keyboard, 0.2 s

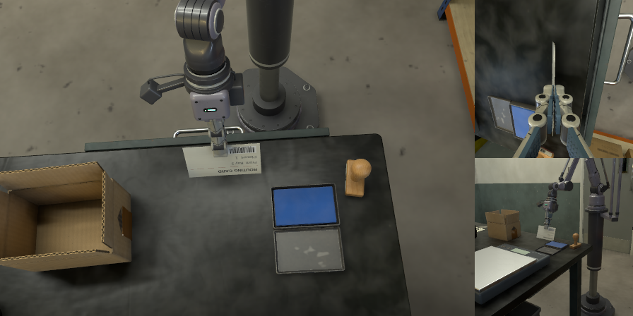R -71 680 267, 2 94 -34, -4 34 94, 0. Camera 751, -6 94 34, 100 6 0

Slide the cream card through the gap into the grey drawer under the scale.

> r14 w2
